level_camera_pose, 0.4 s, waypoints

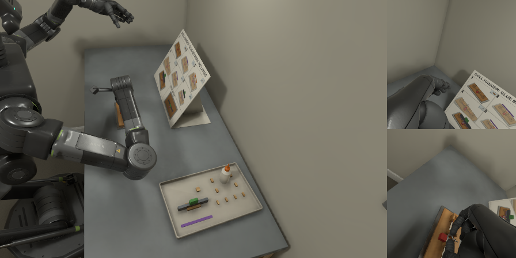R -248 766 858, -1 100 0, -22 0 98, 2, tips 18 34 106, 19 57 108, 6 44 66, -10 41 59, -22 40 53. L -257 489 1117, 74 61 -29, -31 -7 -95, 96, tips 15 12 123, 21 -106 124, 4 -106 125, -13 -107 122, -28 -104 102. Base. Camera 818, 7 71 70, 100 -9 0
R438691465499600500478500598002t500500500i500500500m500500500r500500500l500500500 L436622529574561471469493405096t500500500i500500500m500500500r500500500l500500500 B500500500

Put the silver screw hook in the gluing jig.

R436695467499600500477500597000t500502499i501496498
